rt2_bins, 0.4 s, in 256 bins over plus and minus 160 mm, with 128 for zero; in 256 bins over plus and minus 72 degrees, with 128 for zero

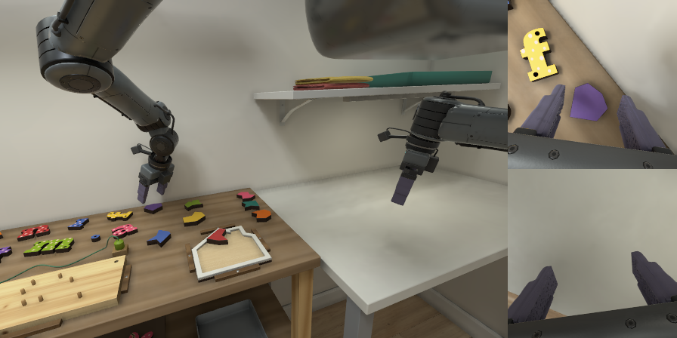R 214 -246 99, 17 12 -98, 57 -82 0, 94. L 614 394 58, 35 32 -88, 66 -75 -1, 67. Base. Camera -221 325 365, 90 -32 -29, -35 -94 -4

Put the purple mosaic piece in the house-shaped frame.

0 128 128 128 128 128 128 0 128 127 118 127 127 128 74 128 128 128
